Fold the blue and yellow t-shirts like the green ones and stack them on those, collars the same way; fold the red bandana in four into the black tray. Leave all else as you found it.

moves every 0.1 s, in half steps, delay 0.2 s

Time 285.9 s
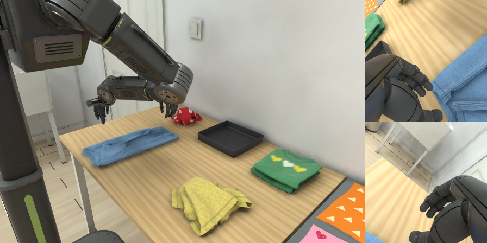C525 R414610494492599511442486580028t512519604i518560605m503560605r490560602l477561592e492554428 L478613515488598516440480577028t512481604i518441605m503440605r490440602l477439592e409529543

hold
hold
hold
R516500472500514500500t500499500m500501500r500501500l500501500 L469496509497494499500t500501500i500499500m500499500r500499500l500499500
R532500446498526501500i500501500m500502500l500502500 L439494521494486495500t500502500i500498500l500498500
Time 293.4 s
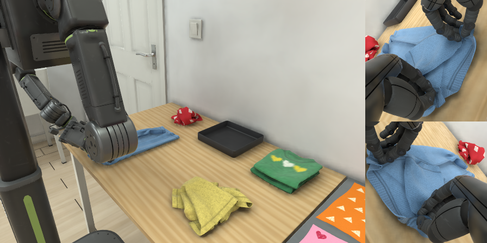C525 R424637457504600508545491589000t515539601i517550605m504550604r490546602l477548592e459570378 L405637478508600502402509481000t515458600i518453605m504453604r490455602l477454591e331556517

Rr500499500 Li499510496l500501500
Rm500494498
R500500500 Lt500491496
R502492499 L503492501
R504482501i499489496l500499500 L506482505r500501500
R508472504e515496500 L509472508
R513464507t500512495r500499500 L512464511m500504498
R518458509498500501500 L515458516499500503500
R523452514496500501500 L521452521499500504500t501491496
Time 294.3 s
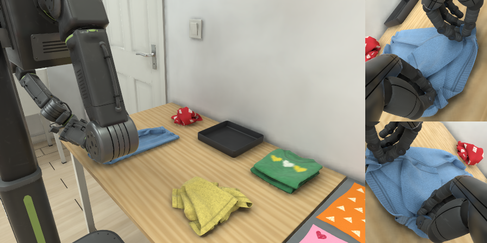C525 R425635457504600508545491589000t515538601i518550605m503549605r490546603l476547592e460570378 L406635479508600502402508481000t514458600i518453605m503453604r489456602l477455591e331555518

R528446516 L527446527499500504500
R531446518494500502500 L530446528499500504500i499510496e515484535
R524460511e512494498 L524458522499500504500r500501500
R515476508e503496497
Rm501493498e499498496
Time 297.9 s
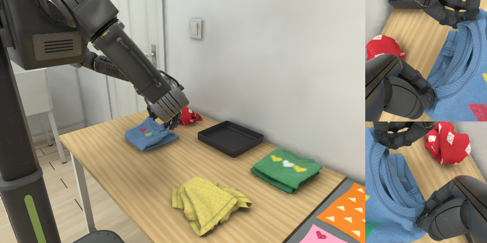C525 R483623498488596476543527586000t515539602i517550606m503547605r490542602l477544592e487561414 L464623523474596494406473481000t514458600i517453605m504453604r489458602l477456591e382553537

R524522518 L524520518
R513510509498500501500 L513510509
hold
L500500500500500500500
hold
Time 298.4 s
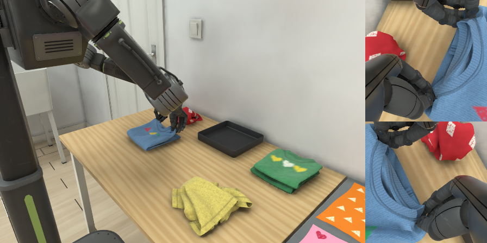C525 R489628503486595473542531585000t515539602i517550606m503547605r490542602l477544592e487560421 L470628528470595494407469481000t514458600i517453605m504453604r489458602l477456591e391553534

hold
R500500500
hold
hold
hold
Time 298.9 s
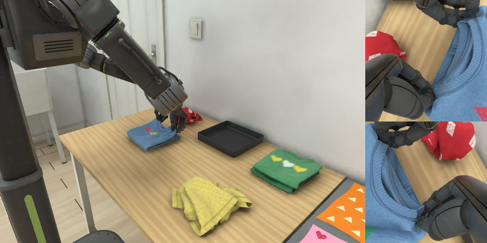C525 R489628503486595472543531585000t515539602i517550606m503547605r490542602l477544592e487560422 L470628528469595494407469481000t514458600i517453605m504453604r489458602l477456591e391553534

hold
R497498499 L497498497
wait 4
R503502501 L503502503
R508506506 L509506508
R514508510 L514510510
R516510512 L514510510t501491496
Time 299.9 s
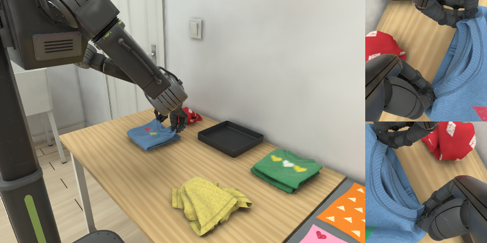C525 R489628503486595472543531585000t515539602i517550606m503547605r490542602l477544592e486560422 L470628528469595494407469481000t514458600i517453605m504453604r489458602l477456591e391553534

R513506509t499509496i500489496m501496498r500502500l499502500 L511506507t500495499i500509497m500503499r500499500l500499501
Rt498498500i500496498m500500499r500506500l499507500 L508502504t499506502i500502499m500499500r500494500l500494501
Rt498490502i500501499m500504500r500507500l500506500 Lt498513504i500497500m500496501r500493500l501494500
R500498500t497489502r500507500l499507500 L502498499t498515504i500497500r500492500
Rt498489502l500504500 Lt499512503l500495500
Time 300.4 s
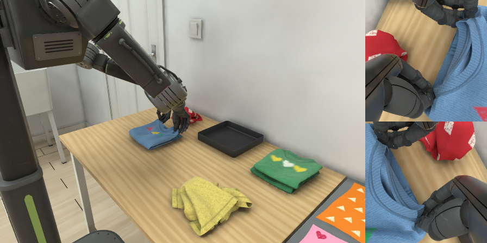C525 R492630505486595472543531585000t515539602i517549606m504547605r490544602l477545592e486559424 L472630530469595494407469481000t514458601i518452606m503453605r489456602l477455592e394553533

Ri500503500m500503500r500505500l500505500 Li500497500m500498500r500497500l500496500
Ri500503501 Lt500504500i500497500m500497500r500497500l499495500
Rm500502500 L499496498t500502500l500497500
Le508494504
Rt500497500i500503500m500503500r500503500l500503500 Lt500502500i500498500m500498500r500498500l500498500
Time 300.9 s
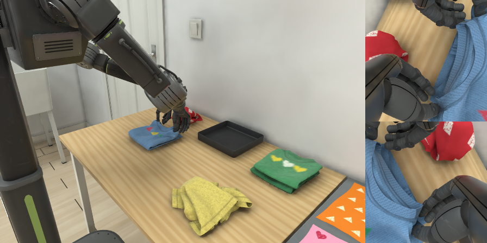C525 R492630505486595472543531585013t512526604i517552605m503552605r490552602l477554592e486559425 L472630530469595494407469481012t513473605i517449605m504448605r489448602l477447592e394553533

R498498501 L500498500t500503500i500497500m500498500r500497500l500497500
L500498500m500498500
R500496500
Rt500497500i500502500m500503500r500503500l500503500 Lt500502500i500498500m500498500r500498500l500498500
R497494499502500499500i500502500 L499496496t500503500i500497500m500497500r500497500l500497500
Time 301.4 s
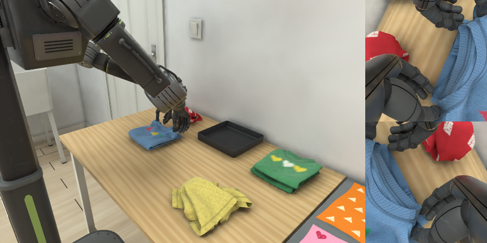C525 R492630505486595472542531585019t512523604i517556605m503555605r490556602l477557592e486559425 L473629530470595494407469481019t513476604i517445605m504445605r489444602l477443592e395552533

R496494499504500499500i500502500 L497494497501500497500i500498500r500498500l500498500
R495492497t500496500i500504500m500504500r500503500l500504500 L497492497501500496500t500505500i500496500m500496500r500496500l500496500
R495492497504500499500t500497500i500503500m500503500l500503500 L496490495501500496500t500502500i500498500m500498500r500498500l500498500
R495490497506500498500t500495500i500505500m500505500r500505500l500505500 L497490497501500496500t500505500i500495500m500495500r500495500l500495500
R496490499t500498500i500502500m500502500r500502500l500502500 L497490497503500495500t500502500i500498500m500498500r500498500l500498500
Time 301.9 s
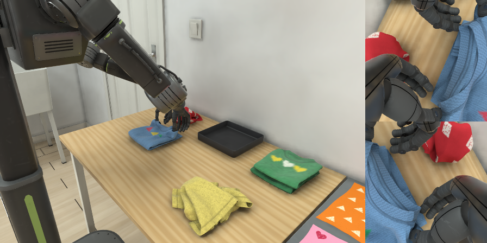C525 R491629505487595473543530585025t512520604i517558606m503558605r490559602l477560592e486559424 L473629530470595494407470481025t513480604i517442606m503442605r489441602l477440592e394552534

R496492499505500496500t500494500i500505500m500505500r500505500l500505500 L497490497502500493500t500506500i500494500m500494500r500494500l500494500
R496492499t500497500i500502500m500502500r500502500l500502500 L496492495t500502500i500499500m500498500r500499500l500499500
R495492497505500496500t500493500i500506500m500506500r500506500l500506499 L496492495501500496500t500507500i500494500m500494500r500494500l500494500
R495490497 L497492497501500496500
hold
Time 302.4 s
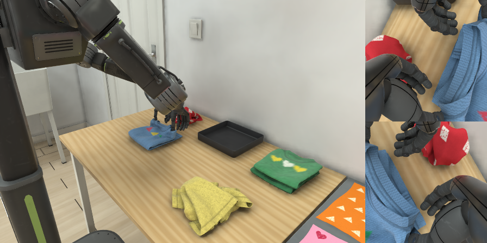C525 R491627506488596476543526586037t512515604i517564606m503564605r490565602l476567592e486560422 L472627529474596495405473481037t512485604i518436606m503436606r489435602l477433592e392552535

R497496499502500499500
R497498499
hold
hold
hold
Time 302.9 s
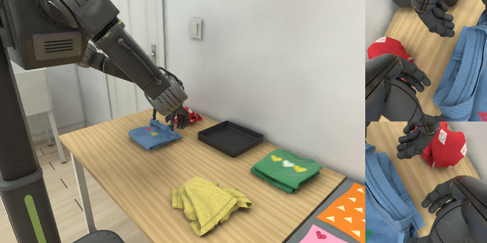C525 R490626505489597478543524587046t512510604i517568606m503569605r490569602l476571591e486560421 L472626529476597495405475481046t512490604i518432606m503432606r489431602l477429592e391552535

hold
R500500500506500498500 L500500500502500493500
R503502501513500494500 L503502501502500487500
R503504501517500493500 L503504501505500482500
R503506503518500490500 L503504503504500480500
R503506503520500490500 L503504503504500480500
R503506503520500490500 L503506503504500480500
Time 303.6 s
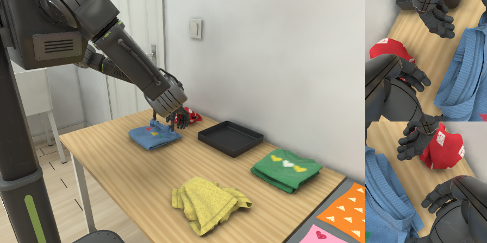C525 R491627506491598482544521588046t512510604i517568606m503569605r490569602l476571591e486561420 L473627529479598496404479481046t512490604i518432606m503432606r489431602l477429592e389553535

R506506505519500492500 L508506504505500482500
R509504508515500493500 L511504507503500482500
R512504511513500494500 L513504509504500484500
R512502513513500494500 L514502510504500486500
R514502512513500494500 L516502510504500486500
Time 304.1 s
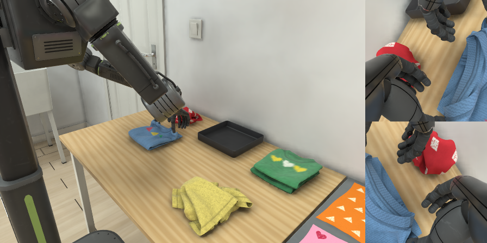C525 R492628508497600495545506589046t512510604i517569606m503569605r490569602l476571591e485562416 L475628530493600499402493480046t512490604i518432606m503432606r489431602l477429592e385555534

R514502512513500494500 L514502510502500487500
R514502512513500494500 L516502510502500487500
R512502511511500495500 L513502509503500489500
R509502508e502498506 L510502505
Re504496505 L505500503
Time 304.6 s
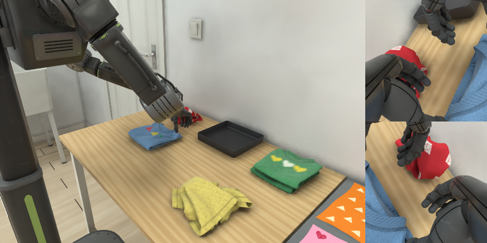C525 R495629511501600503545497589046t512510604i517569606m503569605r490569602l476571591e484563416 L478629533503600500402503481046t512490604i518432606m503432606r489431602l477429592e385556533

hold
R500498500502500499500
L497498499499500498500
hold
hold
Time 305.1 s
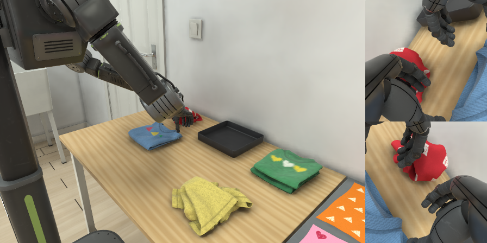C525 R496629512503600506544493589046t512510604i517569606m503569605r490569602l476571591e484563417 L480629534506600501402506481046t512490604i518432606m503432606r489431602l477429592e386557532

hold
R496492495498504507500 L497492497495492504500
R496484493495508512500 L494484495490484507500
R493478492493512517500 L493480492485478511500
R491480490491512519500t500499500i500501500m500501500r500502500l501501500 L491480490483478512500t500501500i500499500m500498500r500499500l500498500
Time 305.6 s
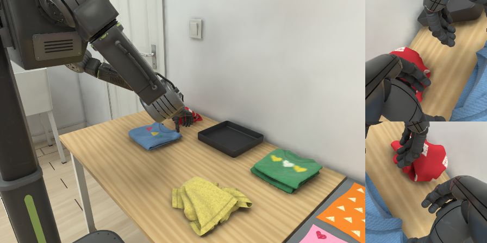C525 R496629512501600506545494589046t512510604i517569606m503569605r490569602l476571591e484563417 L479629534506600500402505479046t512490604i518432606m503432606r489431602l477429592e385557532

R486486490489508518500 L490486486485484513500
R482492489486504515500t500498500i500502500m500502500r500502500l500502500 L486492481488492516500t500502500i500498500r500498500
R477498488483500514500i500502500m500502500r500502500 L485498478491498519500t500502500i500498500m500498500r500498500l500499500
R475502487483498512500t500498500i500503500m500502500l500502500 L482502476491502519500t500502500i500498500r500498500l500498500
R477506486482498510500t500498500m500502500r500502500l501500501 L484506476494502521500t500502500i500498500m500498500r500498500
